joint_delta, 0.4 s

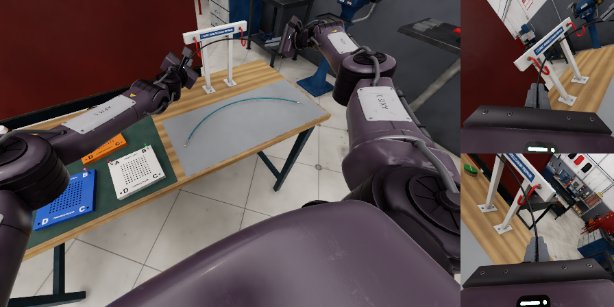R joints 88 49 -101 19 -16 52 -143, 758 -571 184, 86 35 -38, 52 -57 64, 4. L joints 88 -6 -107 47 2 -19 -115, 770 -214 195, 81 -56 -15, -52 -59 -62, 3. Torso joints 692. Camera 121 -39 530, 51 -27 -82, -48 -88 0

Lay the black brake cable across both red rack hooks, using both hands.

R429472559443582520505496 L467482460468576490471497
